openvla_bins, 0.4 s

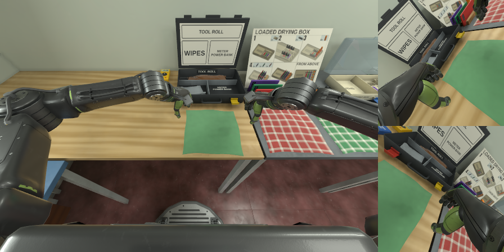R 254 -49 553, 0 59 81, 1 -81 59, 59, tips 15 10 124, 21 83 125, 4 84 125, -13 84 122, -28 86 109. L -25 -70 580, 4 57 82, -51 72 -47, 57, tips 15 -11 124, 21 -83 125, 3 -83 125, -13 -83 122, -28 -85 109. Base. Head 0 52. Camera 505, 0 -61 -79

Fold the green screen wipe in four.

111 150 146 126 128 128 154 128 128 128 128 128 128 128 128 128 128 128 128 128 128 128 136 156 134 122 94 89 152 128 128 128 128 128 128 128 128 128 128 128 128 128 128 128 128 128 128 128 128
